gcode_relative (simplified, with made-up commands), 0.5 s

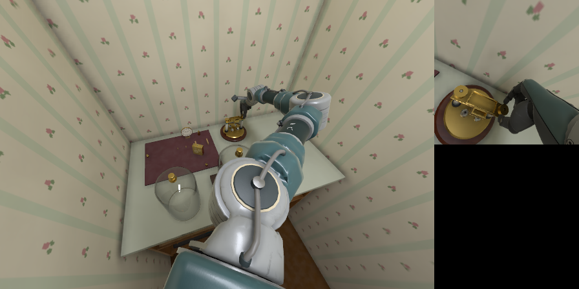R 140 -826 140, -2 2 -100, 43 -90 -3, 15, tips 14 25 124, 17 66 125, 7 44 65, -10 42 58, -22 41 52. Base. Head -73 49. Camera 73 -82 698, 20 -63 -75, -95 -30 0

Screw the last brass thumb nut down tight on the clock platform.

G91 G1 X0.0 Y0.0 Z0.0 A0.0 B0.0 C0.0 S0.0
M100 (thumb) -2.8 17.2 -1.4
M100 (index) 5.5 -16.8 -3.4
M100 (middle) 0.0 0.0 1.4
M100 (ring) 0.1 0.0 2.1
M100 (little) 0.2 0.0 1.0
